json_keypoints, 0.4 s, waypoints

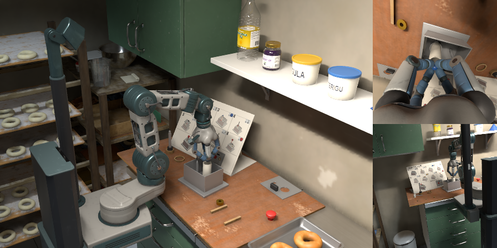R 502 50 160, 14 2 -99, 39 92 7, 10, tips 0 -14 156, 14 0 156, 0 15 156, -15 0 156. Base. Camera -459 -1307 1117, 48 76 -43, 85 -53 0
{"arm": {"points": [485.7, 47.6, 278.8, 496.2, 35.9, 158.9, 507.8, 63.2, 160.9], "thumb": [0.0, -14.3, 155.9], "index": [14.0, 0.0, 156.3], "middle": [0.0, 14.5, 156.2], "ring": [-14.7, 0.0, 156.0]}, "base": [0.0, 0.0, 0.000]}

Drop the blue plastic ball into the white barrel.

{"arm": {"points": [484.5, 48.1, 276.5, 497.3, 40.7, 157.0, 505.1, 59.0, 158.4], "thumb": [0.0, -4.1, 150.8], "index": [-3.1, 0.0, 146.2], "middle": [0.0, -2.5, 146.2], "ring": [2.2, 0.0, 146.9]}, "base": [0.1, 0.0, 0.000]}
